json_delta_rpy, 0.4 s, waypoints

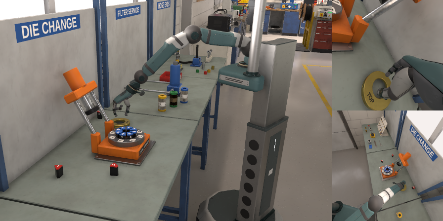R 485 584 72, 5 -3 -100, 53 85 0, 24, tips 15 19 124, 16 74 126, 6 44 74. Base. Camera -885 1672 754, 64 -68 -35, -72 -69 3

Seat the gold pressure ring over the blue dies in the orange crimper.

{"arm": {"position": {"x": 17.3, "y": -6.6, "z": -5.9}, "rotation": {"roll": 0.4, "pitch": 1.2, "yaw": -3.2}, "thumb": {"thumb_x": -0.1, "thumb_y": 0.1, "thumb_z": 0.0}, "index": {"index_x": 0.0, "index_y": -0.2, "index_z": 0.0}, "middle": {"middle_x": 0.0, "middle_y": 0.1, "middle_z": 0.0}}}
